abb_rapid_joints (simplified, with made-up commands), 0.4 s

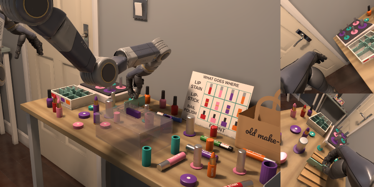R joints 3 49 -9 43 44 -88 -87, 582 -95 72, 1 0 -100, 1 100 0, 0, tips 15 38 124, 24 53 125, 6 53 125, -10 40 65, -21 39 59. L joints 28 17 18 119 22 -107 -35, 382 378 192, 0 0 -100, -100 0 0, 96, tips 15 12 123, 21 -106 124, 4 -106 125, -13 -107 122, -28 -104 102. Torso joints 648. Base. Camera -341 -1016 539, 68 65 -33, 70 -72 2
T_ROB_R: MoveAbsJ [3.5,48.7,-9.1,42.7,43.9,-88.2,-87.1], v10, fine, tool0;
T_ROB_R: g_MoveTo 0.0;
T_ROB_R: Set_thumb [15.0,38.3,124.0];
T_ROB_R: Set_index [23.6,53.3,125.1];
T_ROB_R: Set_middle [6.4,53.3,124.9];
T_ROB_R: Set_ring [-10.2,40.3,65.4];
T_ROB_R: Set_little [-21.5,39.4,58.9];
T_ROB_L: MoveAbsJ [28.3,16.5,18.2,119.1,22.0,-106.8,-35.3], v10, fine, tool0;
T_ROB_L: g_MoveTo 96.0;
T_ROB_L: Set_thumb [15.0,12.0,123.1];
T_ROB_L: Set_index [21.1,-105.7,124.2];
T_ROB_L: Set_middle [4.0,-106.2,125.3];
T_ROB_L: Set_ring [-12.6,-106.9,121.5];
T_ROB_L: Set_little [-28.1,-104.4,102.2];
Set_torso [647.8];
Set_base [0.0,0.0,0.0];

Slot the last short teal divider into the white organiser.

T_ROB_R: MoveAbsJ [3.7,50.3,-8.9,48.9,44.1,-94.3,-82.0], v150, fine, tool0;
T_ROB_R: g_MoveTo 0.1;
T_ROB_R: Set_thumb [16.9,53.2,118.6];
T_ROB_R: Set_index [21.6,46.3,122.1];
T_ROB_R: Set_middle [5.9,45.0,120.6];
T_ROB_R: Set_ring [-10.2,40.3,61.1];
T_ROB_R: Set_little [-20.5,40.4,55.2];
